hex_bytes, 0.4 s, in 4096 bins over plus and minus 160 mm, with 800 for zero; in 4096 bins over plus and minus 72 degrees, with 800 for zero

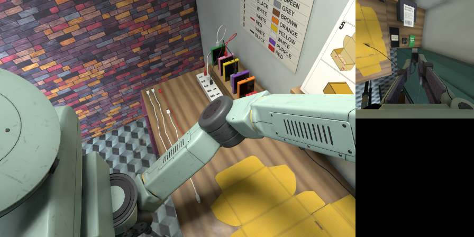R 229 392 -34, 16 84 -52, 31 -55 -78, 15. Base. Camera 798, -16 75 64, 98 20 0

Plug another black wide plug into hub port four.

6CB8AB40461B8C64A3E7D800800800
